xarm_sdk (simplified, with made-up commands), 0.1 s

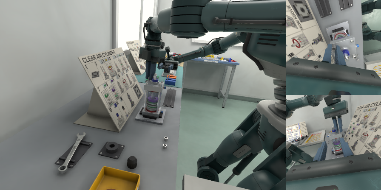R 424 -256 967, 12 99 -1, 99 -12 0, 40. L 475 -94 954, 1 0 -100, -84 54 -1, 12. Base. Camera 376 608 1143, 16 -92 -37, -98 -20 7
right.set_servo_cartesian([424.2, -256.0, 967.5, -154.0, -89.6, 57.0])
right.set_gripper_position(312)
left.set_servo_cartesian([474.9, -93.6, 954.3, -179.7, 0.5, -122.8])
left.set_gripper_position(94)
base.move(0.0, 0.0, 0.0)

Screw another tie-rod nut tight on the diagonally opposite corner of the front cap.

right.set_servo_cartesian([424.0, -256.0, 967.2, -150.0, -89.6, 53.1])
left.set_servo_cartesian([474.7, -93.5, 953.4, -180.1, 0.9, -150.1])
left.set_gripper_position(1)
base.move(0.0, -0.1, 0.0)
